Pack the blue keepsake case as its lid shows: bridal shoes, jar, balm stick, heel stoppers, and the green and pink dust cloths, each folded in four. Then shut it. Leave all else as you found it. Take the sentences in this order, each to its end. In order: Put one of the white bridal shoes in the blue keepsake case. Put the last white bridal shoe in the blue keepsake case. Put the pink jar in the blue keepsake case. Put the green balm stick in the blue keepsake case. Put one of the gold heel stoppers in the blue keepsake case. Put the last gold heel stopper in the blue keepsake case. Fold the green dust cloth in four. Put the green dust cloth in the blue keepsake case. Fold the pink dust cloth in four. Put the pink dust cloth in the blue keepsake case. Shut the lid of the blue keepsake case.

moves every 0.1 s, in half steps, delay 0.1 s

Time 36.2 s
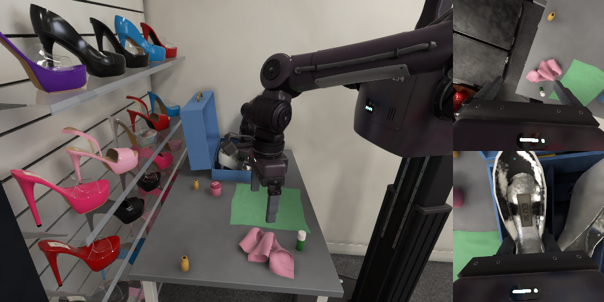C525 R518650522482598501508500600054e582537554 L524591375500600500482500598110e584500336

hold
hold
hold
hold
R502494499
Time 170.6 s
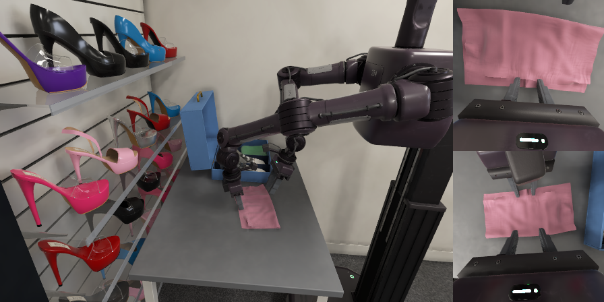C525 R546638464466594498493500600044e570544534 L518656461525597503510500401035e550551417

L506502498500500500490
L506502498500500500490
L506502498500500500490
L506502498500500500492
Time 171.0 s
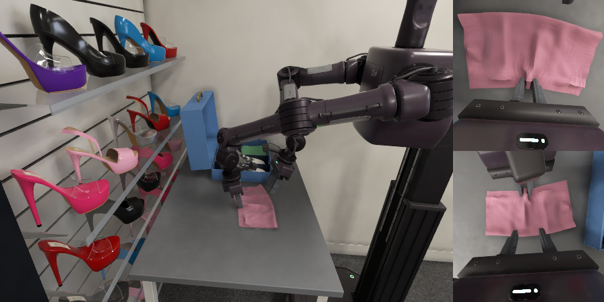C525 R546638464466594498493500600044e570544534 L518656461526597503510500401016e550551417

L505502496500500500494
L505502496498500501495
L505502496498500501495
L505496496
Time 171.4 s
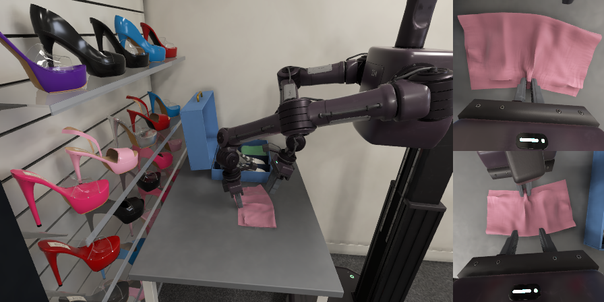C525 R546638464466594498493500600044e570544534 L518656461525597503510500401010e550551417

L505482496
L506460498
L506440498
L504438499
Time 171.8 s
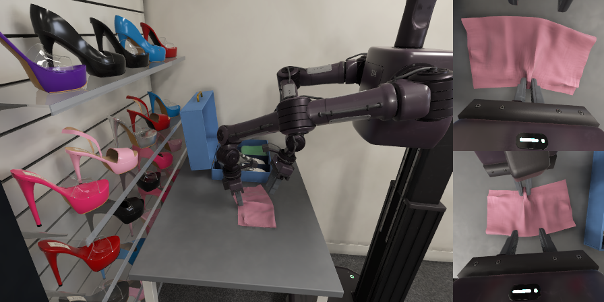C525 R545638464466594498493500600044e570544534 L518652461525597502510500401010e549548415

L504450499
L504468499
hold
L504496499
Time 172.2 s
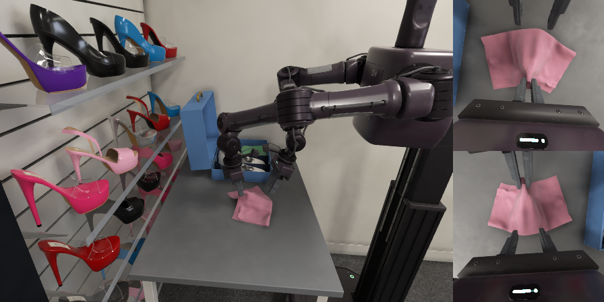C525 R546638464466594498493500600044e570544534 L518642461525597502510500401010e547542410

hold
hold
R487504498499500503500
R469510496498498507500
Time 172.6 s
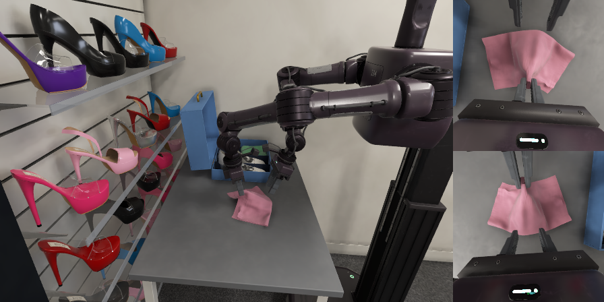C525 R545638464466594498493500600044e570544534 L519642461525597502510500401010e547542410

R447516495500496511500e497500492
R436522493500494511500e496500489
R445532494499496509500e497508486
R462540494e499520485
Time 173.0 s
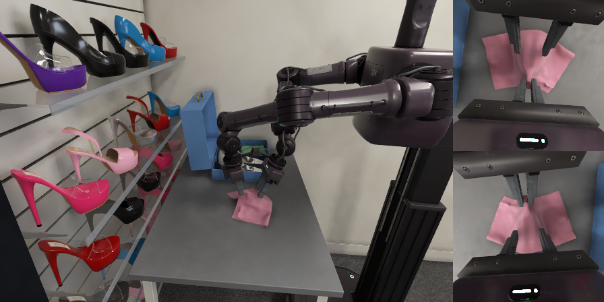C525 R533643463459591496490500599044e570544532 L518641461525597502510500401010e547542410

R473544497499498503500e501524485
R480544499
R487534498
R491524499
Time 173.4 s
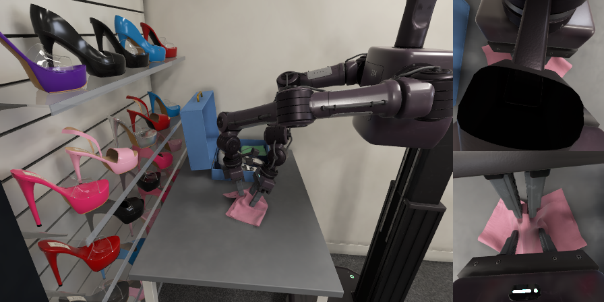C525 R527653462458591495489500599044e570549529 L518641461525597502510500401010e547542410

R496510499
hold
hold
R503498501500500500490
R503500501500500500490
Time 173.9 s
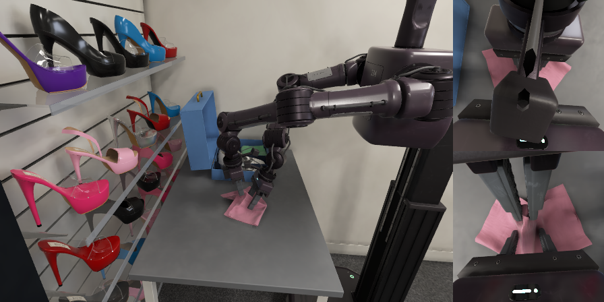C525 R526655462458591495489500599044e570550528 L519642461525597502510500401009e547542410

R502500499500500500490
hold
R502498499
R503498501500500500490
R503498501500500500490
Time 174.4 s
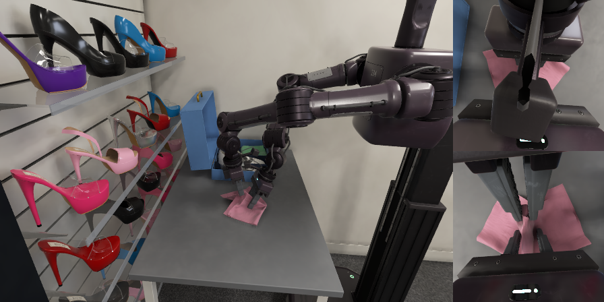C525 R526655462458591495489500599034e570551528 L518642461525597502510500401009e547542410

R502498499500500500490
hold
R502498499501502502490
R503498501501502502490
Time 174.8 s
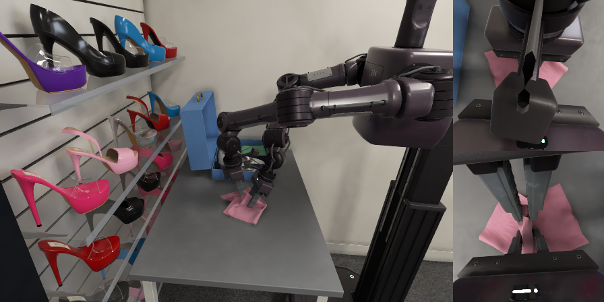C525 R526655462458591495489500599018e570551528 L518642461525597502510500401009e547542410

R503500501500500500493
R503500501500498500493
R502498499500500500495
R502498499500500500495
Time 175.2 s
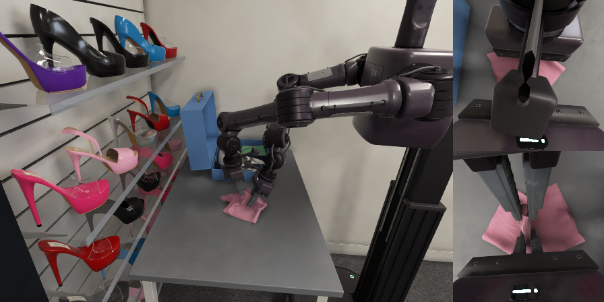C525 R526655462458591495489500599008e570551528 L518642461525597502510500401009e547542410

hold
hold
hold
L504498499500500500511
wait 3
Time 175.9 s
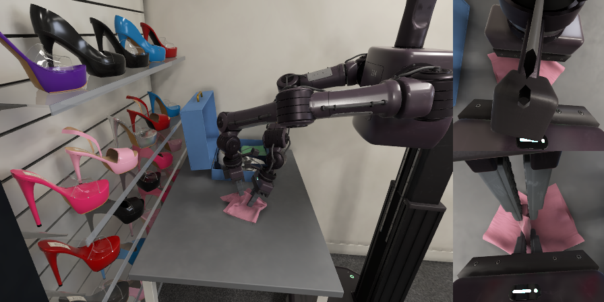C525 R526655462458591495489500599008e570551528 L519642461525597502510500401009e547542410

L502494499
L496472499
L492446494500498500500e497460497
L499422479501496502500e492434465
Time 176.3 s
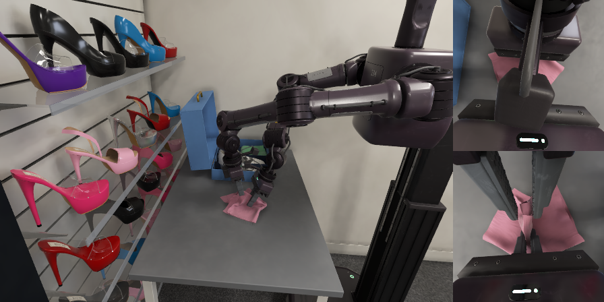C525 R526655462458591495489500599008e570551528 L518639461525597502510500401020e547540410

R503494501 L509410461499492504500e492422437
R503482501502500495500 L522412443498490507500e498430411
R505466502502498489500 L532422435498486511516e509438406
R508448506502496482500 L535438430497482514500e518446407
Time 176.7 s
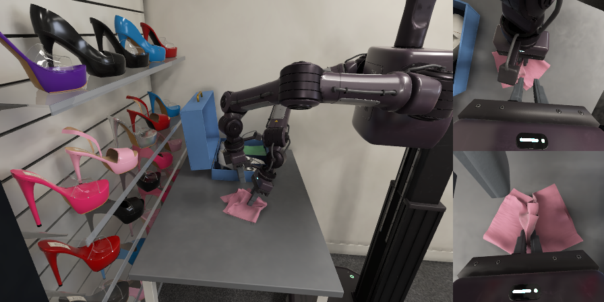C525 R526654462459591496489500599008e570550528 L519621454522598503516500401020e545525395

R508434510503496480500 L536452428495480515500
R510430511503496478500e492456501 L539470425493476517500
R510428511505496477500 L537482425493474517500
R510426509505496477500 L531490438495478515500
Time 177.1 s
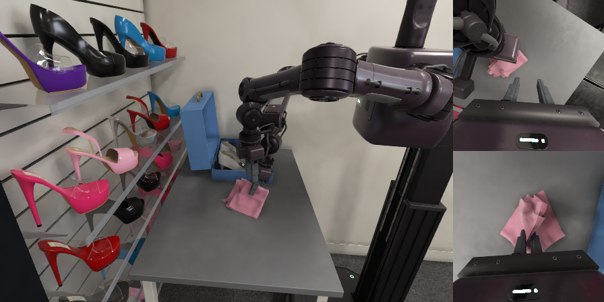C525 R528641464473596496486500599008e569542530 L526611437509600503531500405036e551516373

R510428511505496477500 L522494456496484512500
R510430516503494478500 L512498479
R514434521503492478500e497450497 L505498496498498501500
R522446539503490484500e504434511
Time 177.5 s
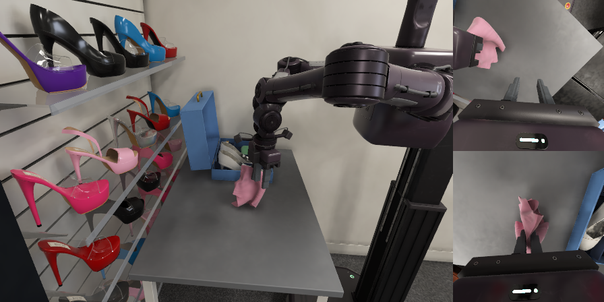C525 R529625466490599499482500598008e568533530 L531609427500600501543501410036e556515362

R533458556502484489500e514436533
R546470575502478493500e527456563
R553480589501474497500e539470580
R555486595500474500500e547480583
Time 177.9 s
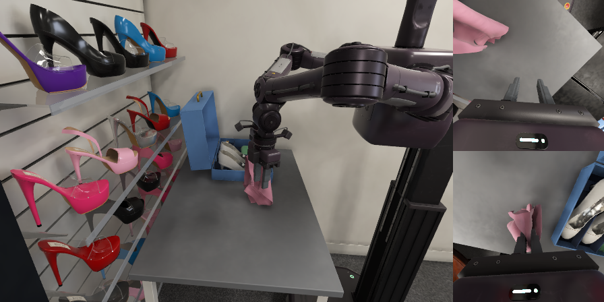C525 R536615477499600500470500595008e571521538 L531609427500600500543500410036e556515362

R555488595500474500500e556482586
R554490591500472500500
R553494589502470499500
R552496586502472499500
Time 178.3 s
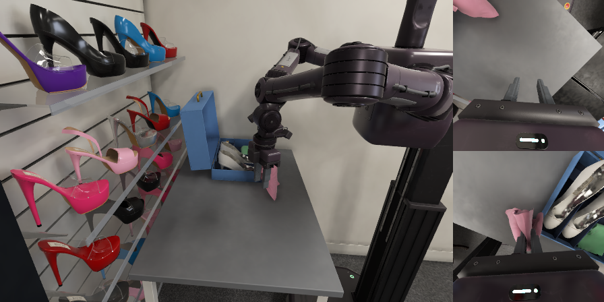C525 R547613498499600499451500587008e584516557 L531609427500600500543500410036e556516362

R551498584500472500500
R549502582500470500500
R550504580502470499500e574502548
R549506578502470499500e576504541
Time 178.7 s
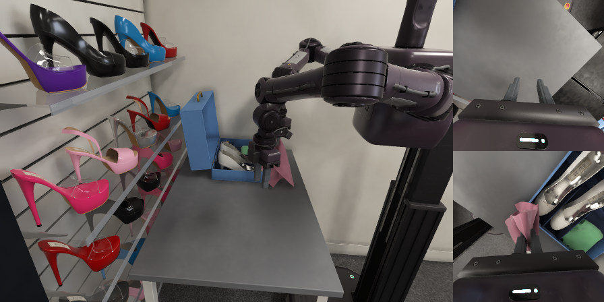C525 R558613517499600499433500574008e601517572 L531609427500600500543500410036e556516362

R547508577500470500500e581520537
R547510577499470498500e584528534
R544510576501470497500
R538510576502470499500
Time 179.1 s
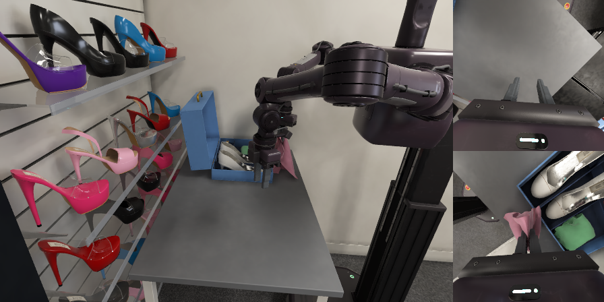C525 R568615534500600498418501557003e620521581 L531609427500600500543500410036e556515362

R531510574500472500500
R527512575501472497500
R524514572501472496500
R519516572501472496500
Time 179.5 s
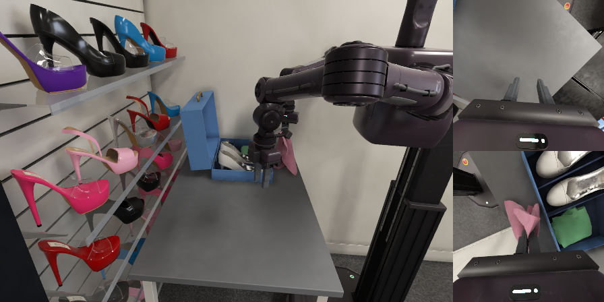C525 R575617551501600499408501538003e636526584 L531609428500600500543500410036e556515363

R515516573499474496500
R515514571499474496500
R513514567501474496500
R511512554501480497500
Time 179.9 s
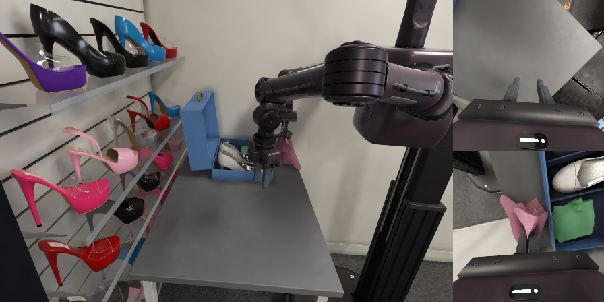C525 R579621567505600498402505519003e643529584 L531609428500600500543500410036e556515363

R509508537501486497500
R506502517
R503498503500498500500
hold
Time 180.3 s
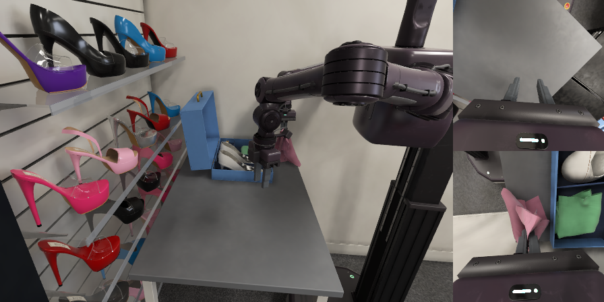C525 R580624576507600499401507508003e644530584 L531609428500600500543500410036e556515363

R501498497
hold
hold
R501498496
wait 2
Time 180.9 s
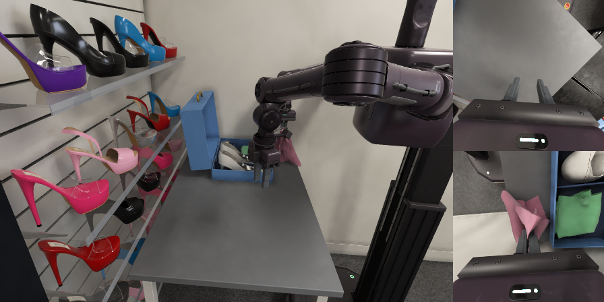C525 R580624576507600498401507508003e644530584 L531609428500600500543500410036e556515363

hold
hold
R503498497 L506500498505494496500
L510500499510488492500
L516500498512480487500
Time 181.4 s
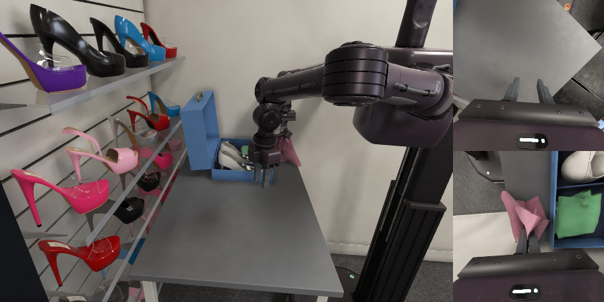C525 R580624576507600498401507508003e644530584 L531609428501600501544501410036e556516362

L522502501517476483500
L522502503519474483500
L522500503521474482500
L520500503521474482500
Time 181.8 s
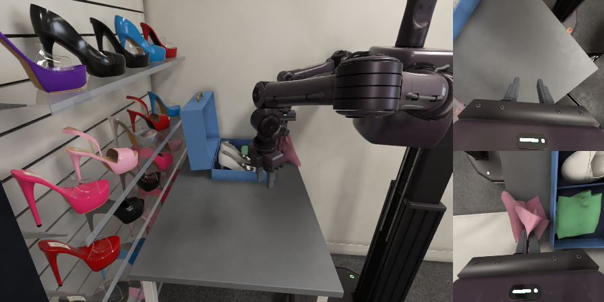C525 R580623576507600498401507508003e644530584 L535610428511598514559505420036e559519355

L520500503519474483500
L520498503519474481500
L520498503520474480500
L518498504521474482500
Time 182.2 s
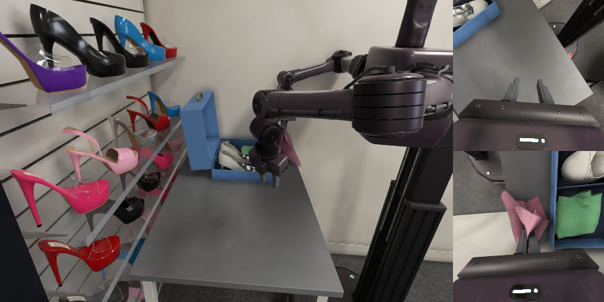C525 R580623576507600498401507508003e644530584 L539610430520593532575506434036e565524348

L520498503519474483500
L520498501519474483500
L518498502519476483500
L513498502516480486500
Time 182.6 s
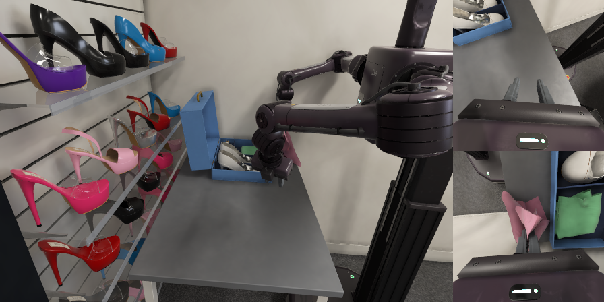C525 R580623576507600498401507508003e644530584 L543610431524584549587504451036e572529340

L511498502511486490500
L507498502506492494500
hold
hold
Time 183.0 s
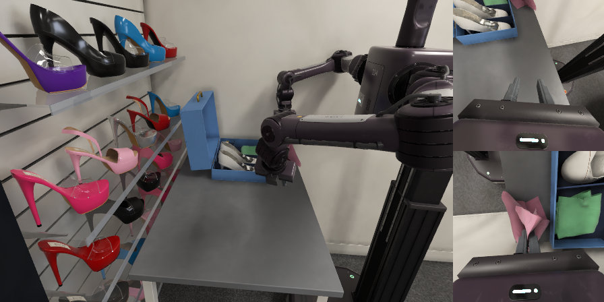C525 R580623576507600498401507508003e644530584 L545609431525577559592500462036e577531337

R498486484501504502500
R494470464501508504500
R491452444502514506500
R488442430502520506500 L502500495
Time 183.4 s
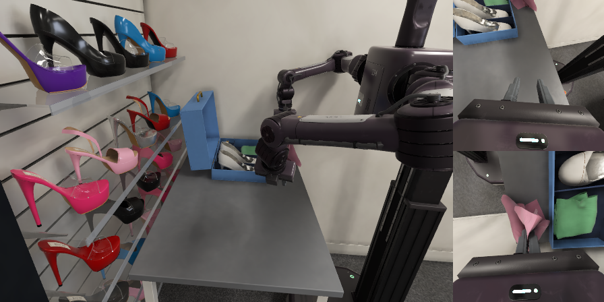C525 R579621572506600499401506511003e645530584 L545609432525577559592500462036e577531337

R484442421502522506500 L502506489497498503500
R485446416501522504500e461472499 L503512480492496503500
R485452412501524502500e448460497 L505518466489496504500
R484458408501526502500e437456495 L503524456487494505500e515498488
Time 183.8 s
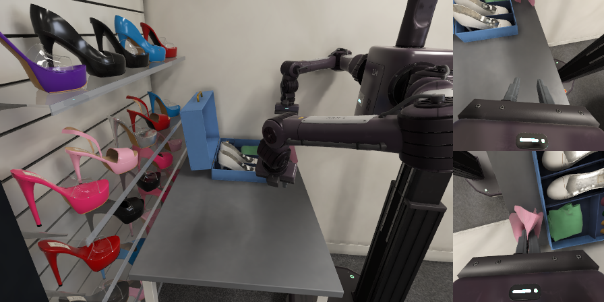C525 R576609556501600500404501526003e641527584 L545611429523578558593500463036e578531336

R485464404501528502500e428456490 L504528452485492505500
R485470399500528500500e415452482 L504526452483492506500
R485474397498530501500e408450469 L506528451483492506500
R482474396498530501500e409440460 L504526452485492505500
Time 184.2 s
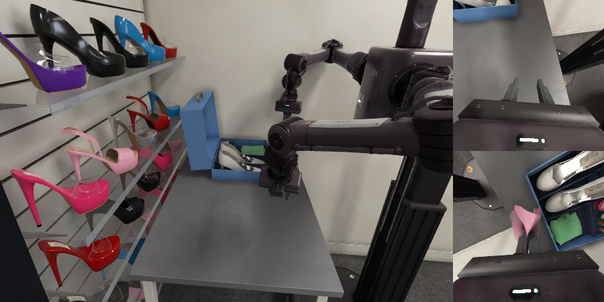C525 R572601535500600501411500545003e626517582 L546617420517585549595499468036e582531334

R483476400498530501500e410446449 L507526453485494505500
R486478401498530501500e415456446 L507526453485494505500
R487484403498530501500e418470442 L504520464487494505500
R487490405498532501500e421480439 L505512477491496503500
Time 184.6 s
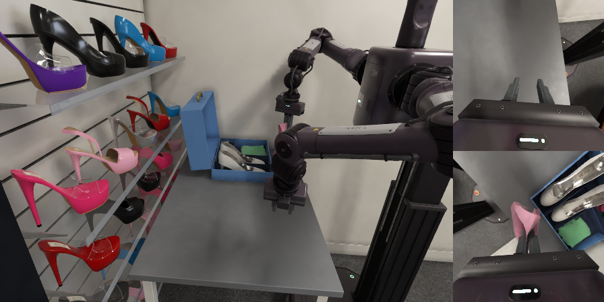C525 R568596513500600501423499564003e606505572 L546623409511591540596500473036e587531331

R488496407497532503500e427486437 L503504490
R487498409497532503500e433492437 L501500497
R488502413497532503500e438500433
R488508413497532503500e442504432
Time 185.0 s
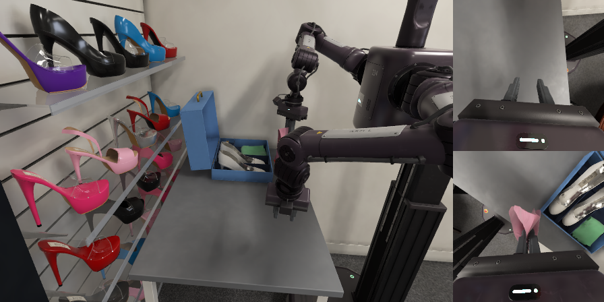C525 R565595492499600500440499580003e590501557 L546625406509593537597500475036e588531331

R488514419495532504500e449508433
R483518430496528506500
R473528444496524508500
R466538457496522508500
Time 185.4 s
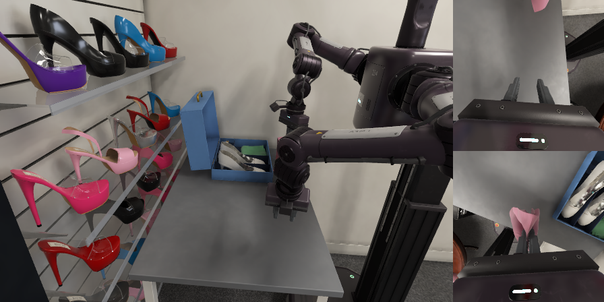C525 R561598474496600499460499592003e578503543 L546625406509593537597500475036e588531331

R456548473497518510500
R450556484497514510500
R447560489495512510500
R446560492496510512500
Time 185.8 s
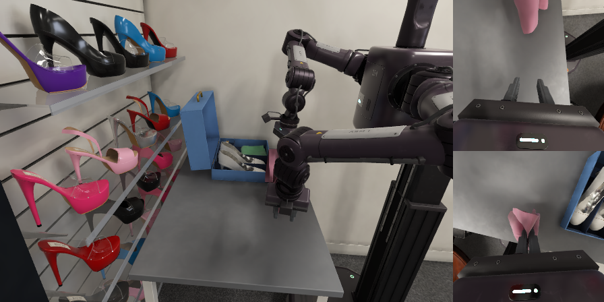C525 R552608466489599498473499596003e572510534 L546625406509593537597500475036e588531331

R446560492498510511500
R445558494498510511500
R445556494498508511500e488552483
R444552497497506510500
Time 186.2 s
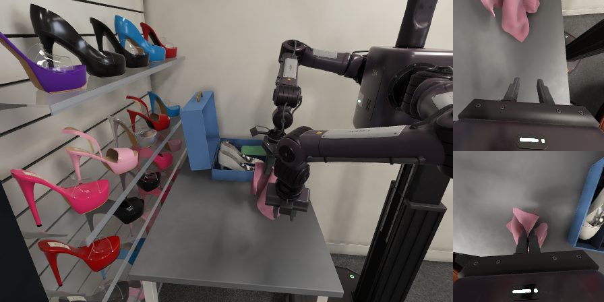C525 R539622464481598497481499598003e568519530 L546625406509593537597500475036e588531331

R445552501497502510500
R444550503500502511500
R445546501499502509500
R444546499497502510500
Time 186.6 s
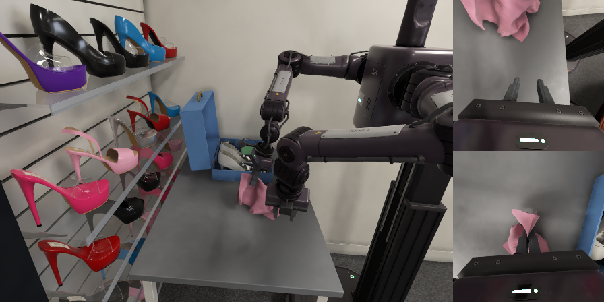C525 R526634463475597497484499599003e567529526 L546625406509593537597500475036e588531331

R442546499497502510500e500556481
R444548503499502509500
R446548502499502509500
R447542500498500511500
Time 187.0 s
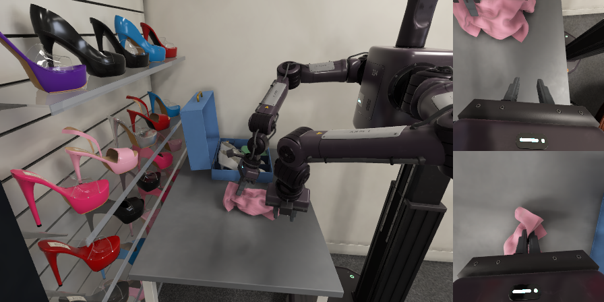C525 R513645463469595496486500599003e566539522 L546625406509593537597500475036e588531331

R458536500499500509500
R471524502498502507500
R485510501
hold
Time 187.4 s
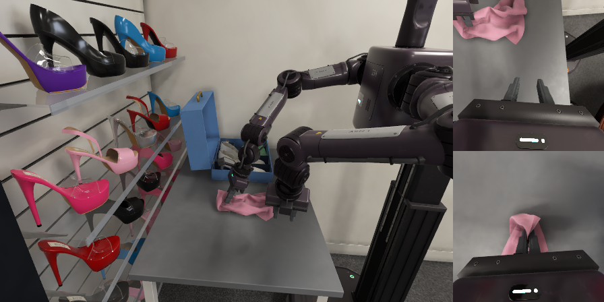C525 R503653463463593495487500599003e567546516 L546625406509593537597500475036e588531331

R503498501500500500500
hold
hold
hold
hold
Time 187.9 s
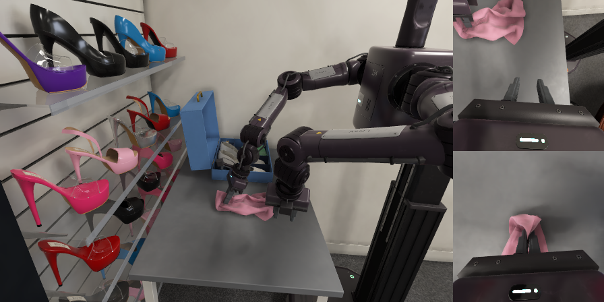C525 R503653463463593495487500599003e567547516 L546625406509593537597500475036e588531331

R503498503 L501498504
R504498505 L502498506
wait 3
R503498501500500500527
hold
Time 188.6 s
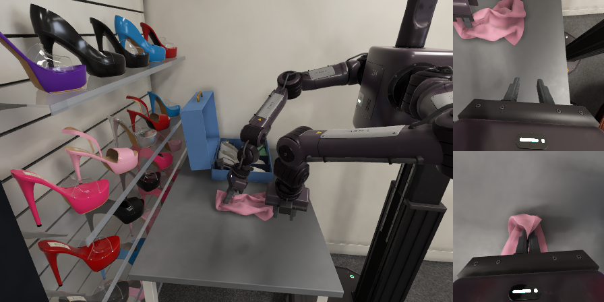C525 R503653463463593495487500599003e567547516 L546625406509593537597500475036e587531331

hold
hold
hold
hold
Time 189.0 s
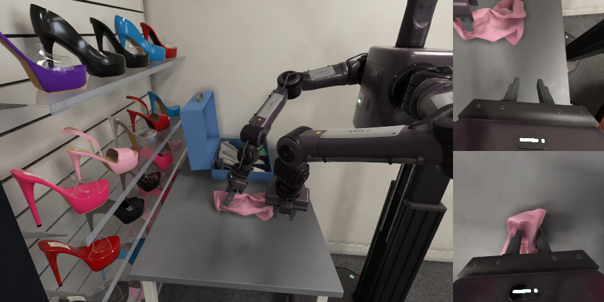C525 R503653463463593495487500599030e567547516 L546625406509593537597500475036e587531331

R505490502
R511476502
R517458507e496468518 L502500506498504501510
R526440508500498500500e496452531 L502502512496510501500
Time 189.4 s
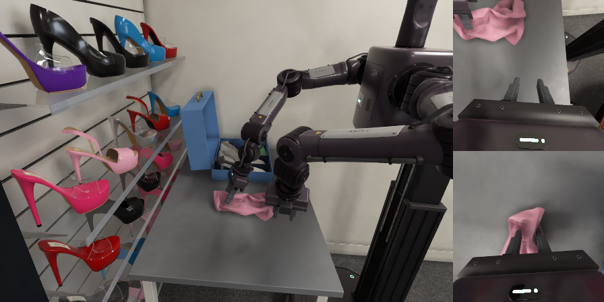C525 R504650463463593495487500599030e567545518 L546625406510593537597500474036e587531331

R528434513498492501506 L500502519495520504500
R527438522499484503500 L499504528493528505500
R524446532499476503500 L497506533491534505500
R520454538497470503500 L498510535489536506500e438492546
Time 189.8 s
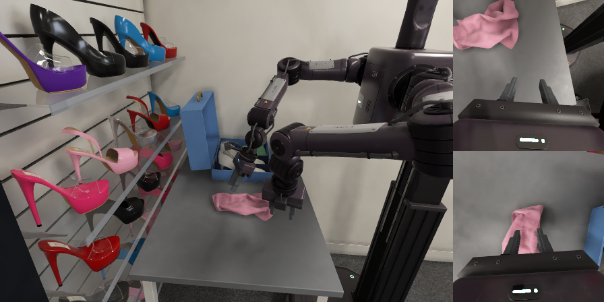C525 R510637467462592492478500598036e567535528 L546626411513594531591501458046e581532334

R519458540498468505500 L498508535492536507500
R521458541498468505500 L499508532492536507500
R523456541498466505500e532458559 L500510530492534507500
R521458541498466505500 L498510530492534507500
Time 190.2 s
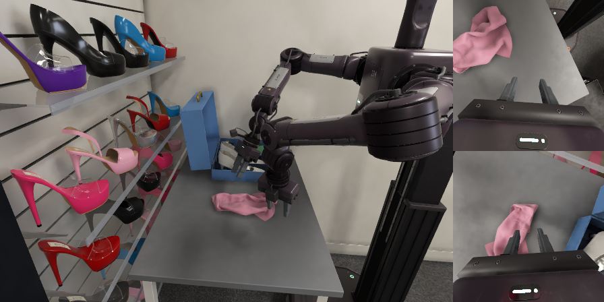C525 R514627476462591481456501590036e572526542 L545628418515597520576502435046e569530344

R520458539498468505500 L497510533494536508500
R521458541497468503500 L495512534494536508500
R517462536497470503500 L497512533494534508500
R515474529499478503500 L497512533495534510500
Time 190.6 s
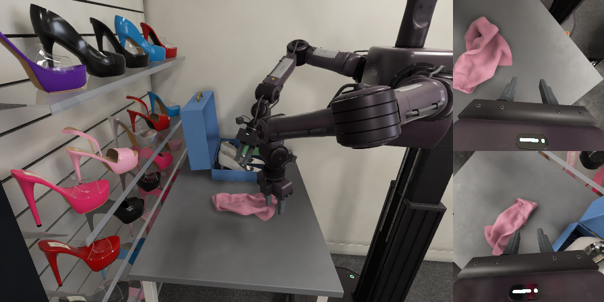C525 R518618484465589470435500576036e581518555 L543631425514598512556502417046e560530354

R512484515501488502500 L495514534497536510500
R504492505500496500500e505506507 L494516532497536510500
R503498501 L494516532500534511500
R502500499500500500500 L495516534500534511500
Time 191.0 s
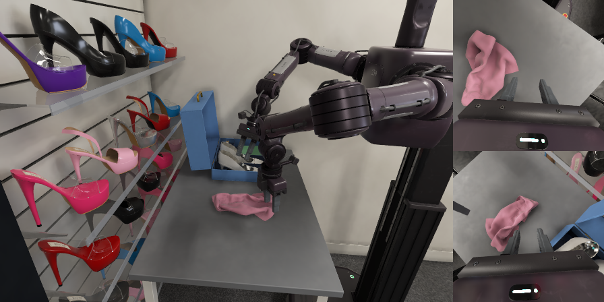C525 R519616487467588467429500570036e586517560 L542634432509599506531503405046e553531364

R502498499 L493516534500534511500
L495516534500536511500
L496514529500532511500e485498541
L497510522499524509500
